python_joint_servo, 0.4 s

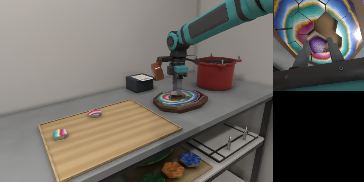R joints 13 -5 116 0 69 -74, 575 -115 59, 0 1 -100, -88 47 0, 40. Camera 23 556 359, 74 -58 -33, -63 -78 -4
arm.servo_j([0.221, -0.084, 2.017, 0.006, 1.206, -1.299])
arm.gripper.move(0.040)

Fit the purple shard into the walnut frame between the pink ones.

arm.servo_j([0.221, -0.081, 2.022, 0.000, 1.195, -1.303])
arm.gripper.move(0.030)
